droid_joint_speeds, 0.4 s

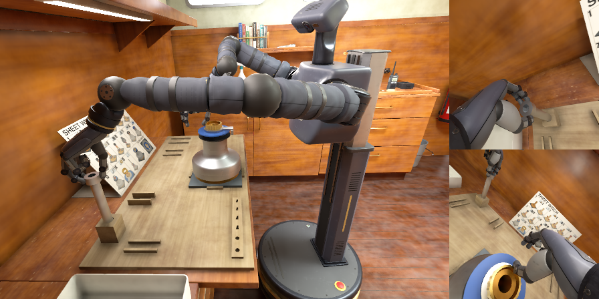R joints 119 15 -102 107 73 -74 90, 514 43 237, 8 2 -100, 99 12 8, 44, tips 24 28 121, 24 87 126, 6 87 126, -10 40 66, -21 39 59. L joints 106 30 -111 43 91 -59 29, 769 354 218, 0 0 -100, -97 -25 0, 28, tips 15 -24 124, 25 -66 126, 7 -66 125, -10 -43 56, -22 -42 51. Torso joints 643. Base. Camera 454 867 510, -4 -90 -43, -100 6 -4

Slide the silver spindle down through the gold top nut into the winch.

[0.01, -0.14, 0.07, 0.08, 0.02, -0.12, 0.20, 0.24, -0.021, -0.033, -0.003, 0.000, 0.000, 0.000, 0.000, 0.000, 0.000, 0.000, 0.000, 0.000, 0.000, 0.000, 0.000, -0.04, -0.03, 0.02, -0.09, 0.03, 0.00, -0.07, 0.87, 0.000, 0.000, 0.000, 0.000, 0.000, 0.000, 0.000, 0.000, 0.000, 0.000, 0.000, 0.000, 0.000, 0.000, 0.000, 0.000, -0.001, 0.000, -0.006]
